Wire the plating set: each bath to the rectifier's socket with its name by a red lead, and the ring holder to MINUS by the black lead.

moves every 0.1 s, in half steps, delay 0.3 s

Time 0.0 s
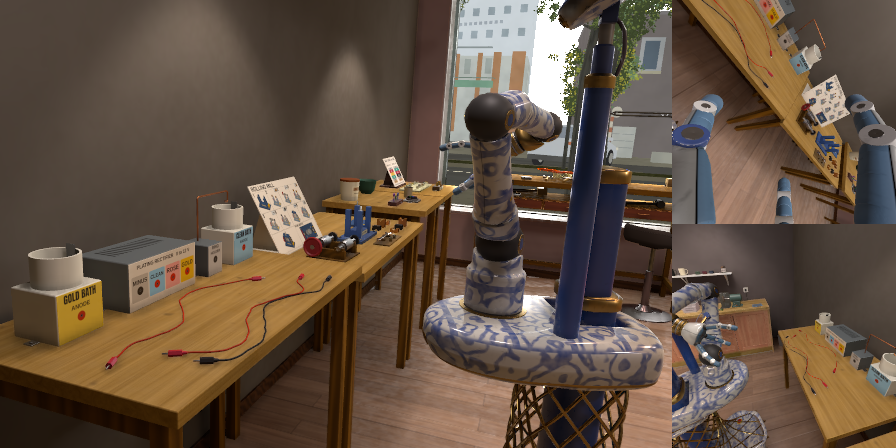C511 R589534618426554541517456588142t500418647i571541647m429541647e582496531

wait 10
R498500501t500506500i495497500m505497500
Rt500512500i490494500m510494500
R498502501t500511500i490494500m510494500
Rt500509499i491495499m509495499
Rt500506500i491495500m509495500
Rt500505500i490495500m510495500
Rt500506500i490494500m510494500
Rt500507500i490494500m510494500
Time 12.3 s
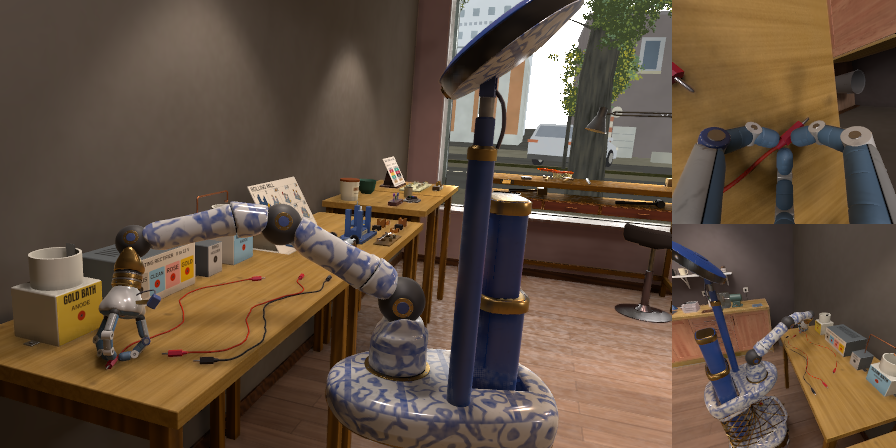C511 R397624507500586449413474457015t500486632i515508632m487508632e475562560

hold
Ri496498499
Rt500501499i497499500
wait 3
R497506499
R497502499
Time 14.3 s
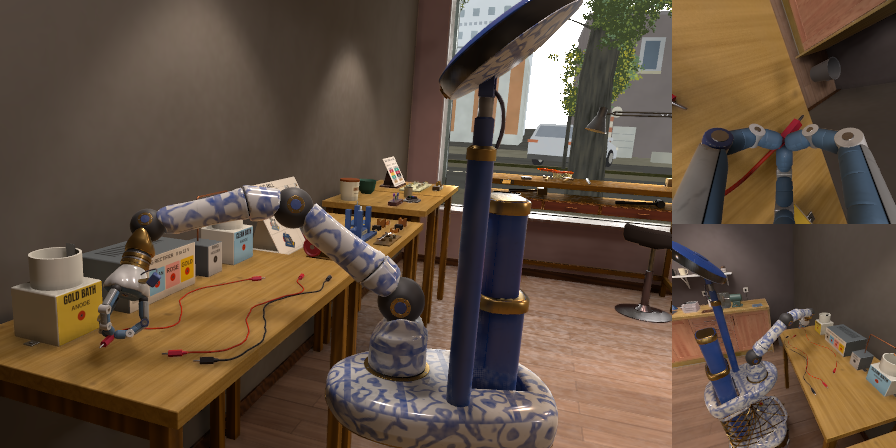C511 R396612507488579440408469477005t500489632i509505630m491506632e482553565

R503496514500508500500t500505497
R506494528500516500500
R509490542498524501500t500504498i499500500
R512488555498532501500m504496496
R512486564500536500500t500503498i500500501m504496497
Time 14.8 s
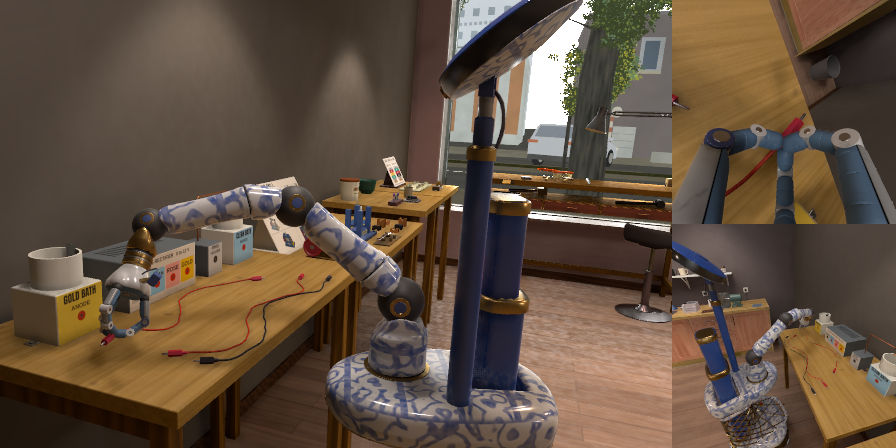C511 R396611508487579440407469480002t500490632i506504629m492506632e483552565

R513488565500538500500
R513490565498538501500
R513492565498538501500
R514494567500540500500t500502499i501501501m503497498
R513498565500540500500
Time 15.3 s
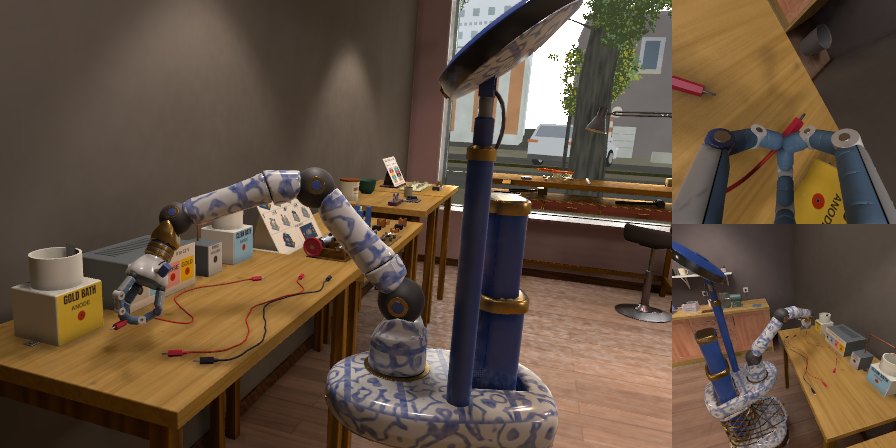C511 R398609522470578445405468507002t500490632i506504629m492506633e495540570

R515500565500538500500
R514500567500538500500i501501501m502497498
R513500565501538502500
R513500565501540502500i502501501
R514500567501540502500i502501502
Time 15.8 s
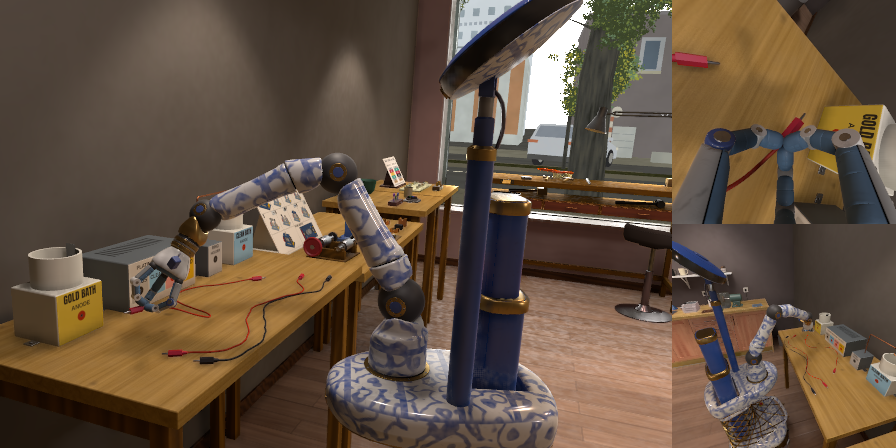C511 R401607540452577458414468539002t500490633i507504630m492506633e508532571

R516498567501540502500m501498499
R513500565501538502500
R513500565500538500500
R514500567500540500500t500501499
R515498565501540502500
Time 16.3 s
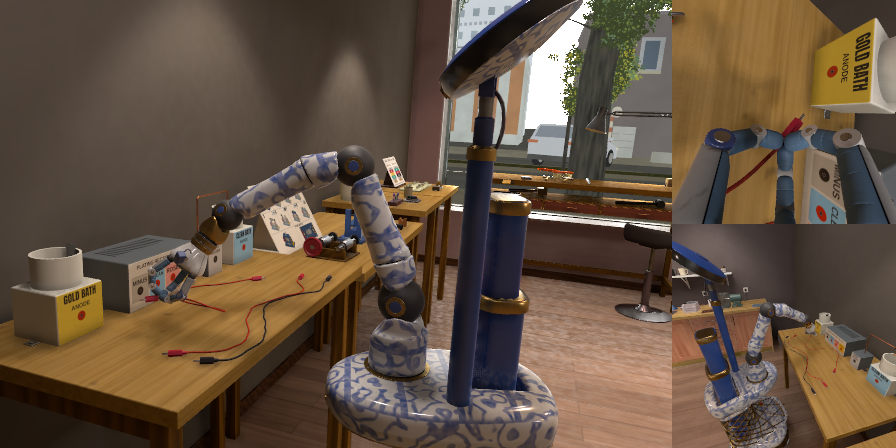C511 R404607558439576477433467567003t500490633i508505631m492506633e517527568

R515500565501540502500
R513500565501538502500
R511502564501538502500
R502510559501538502500
R490520548500536500500
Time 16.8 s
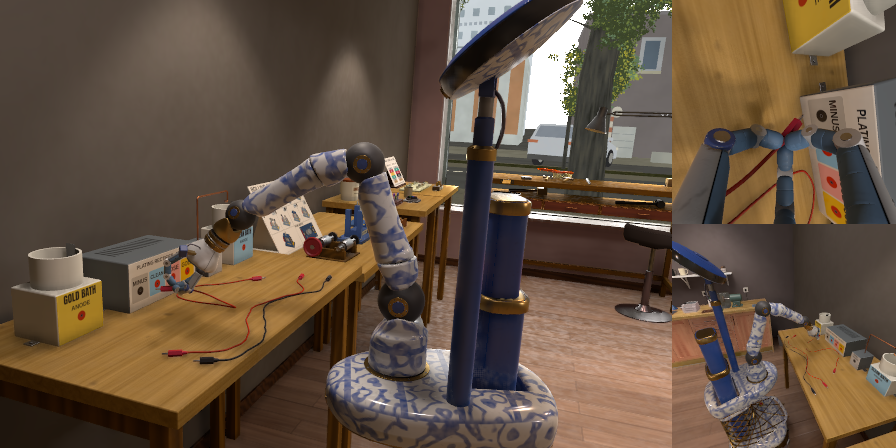C511 R408607575434575499461467586004t500490633i508505631m491506633e522525565

R483522536502530499500
R483518523502522499500
R487512511503512501500
R493508505501506502500
R496504501
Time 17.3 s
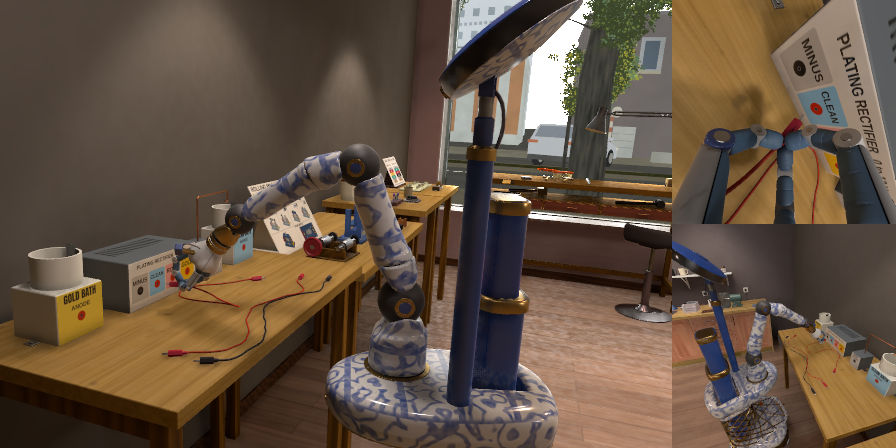C511 R408610590436575519490467594004t500490633i508505631m491506633e518526559

hold
hold
hold
hold
hold
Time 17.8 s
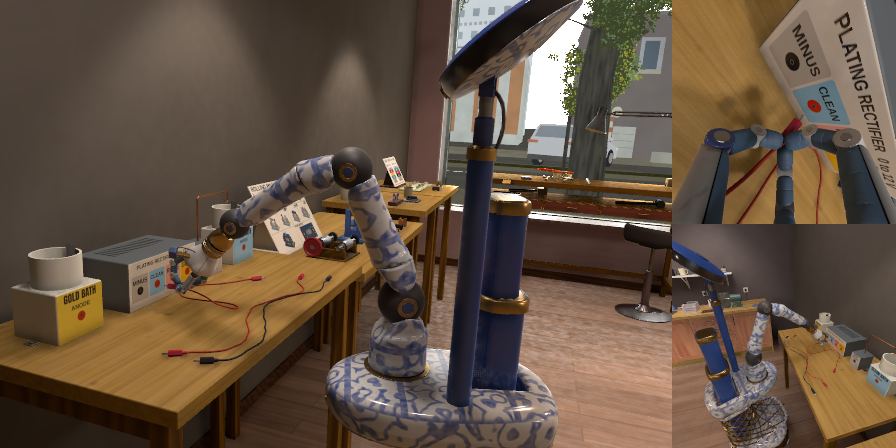C511 R406612591437574524496467594004t500490633i508505631m491506633e514528557

R496498501501502502500
R489498504501504504500
R485498505502504506500
R485498505503504508500
R491498503502504506500
hold
R498500501
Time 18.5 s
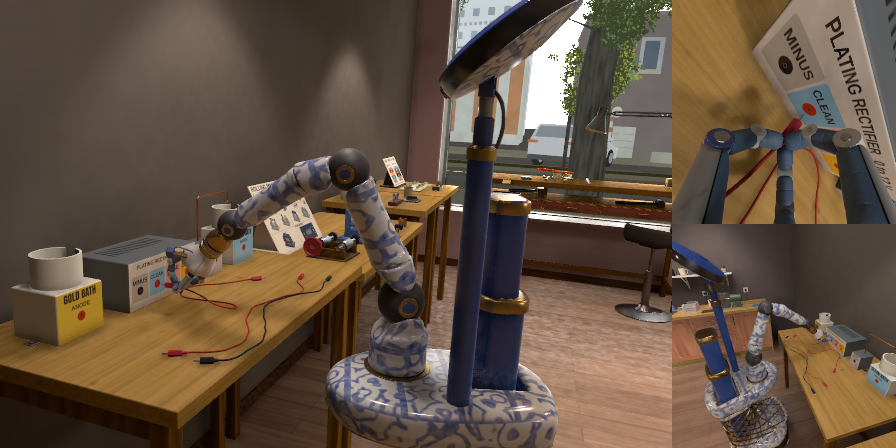C511 R403612592435572526499465594004t500490633i508505631m491506633e513529556

hold
hold
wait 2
R496498501503500501500
R492500503
R491504505
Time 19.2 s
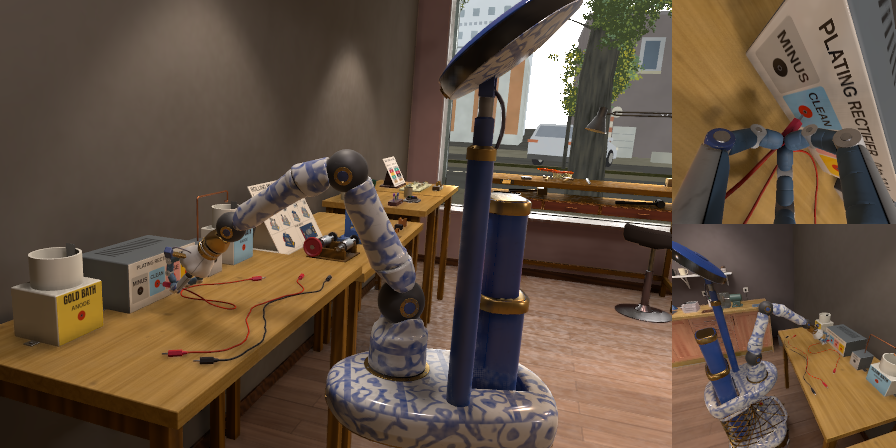C511 R402612593435571527501465594004t500490633i508505631m491506633e512529554

R491506510
R490504508
R489500504
R492498503
Rt500502499
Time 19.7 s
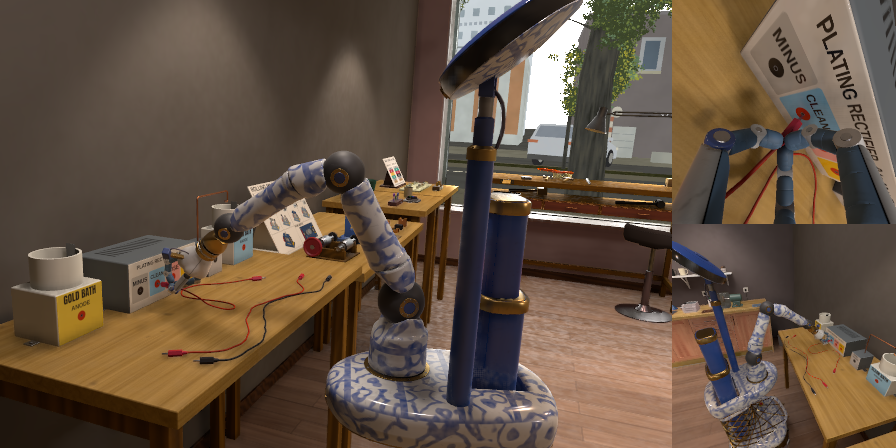C511 R400613594434570528501464593004t500490633i508505631m491506633e510530554

Rm502497498
hold
Rt500503498i499499499m504497497
R494500502t500507496i494496496m509494493
R489500504t500511492i489493491m514491488
R485500505t500508495i493496495m511492491
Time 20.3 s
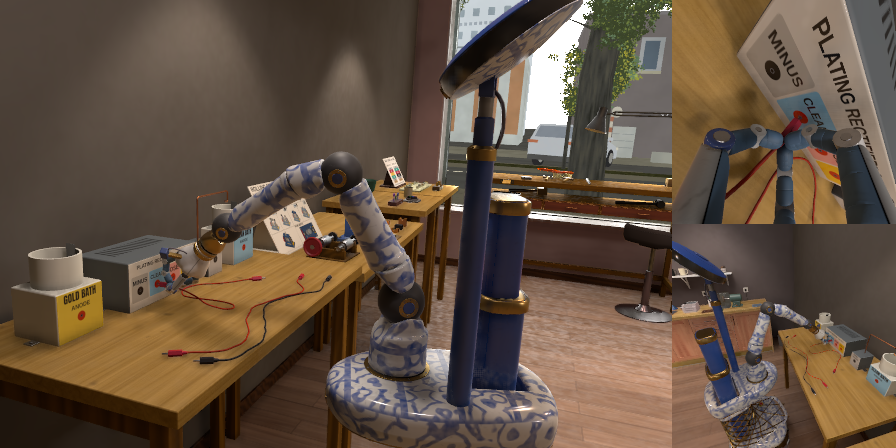C511 R399612594434570528501464593004t500490633i508505631m491506633e509531555

R483500506t500509494i493496495m512491490
R479500507t500511493i491495493m514490488
R477500508t500513491i489494491m516489485
R478500510t500515489i488493489m519488483
R476500511t500516488i487492488m521488481
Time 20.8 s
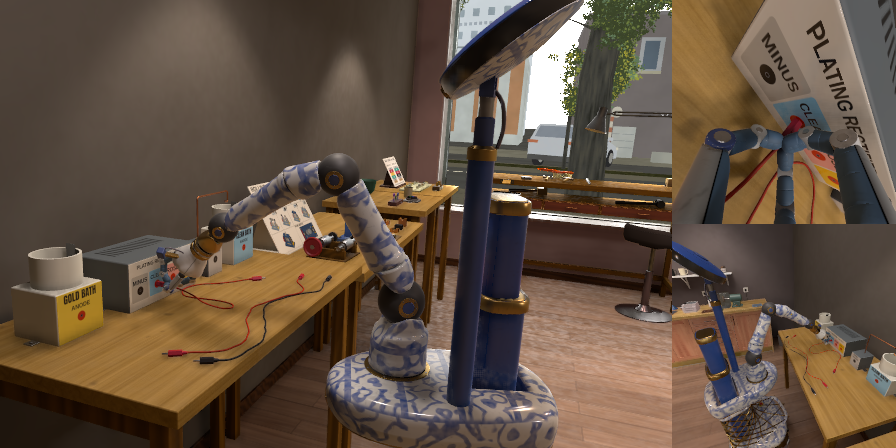C511 R397613595435570528501464593001t500490633i505503629m491506633e507532555

Rt500518487i485492486m523487479
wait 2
R486500507
R495500504
R501500502
R506500500
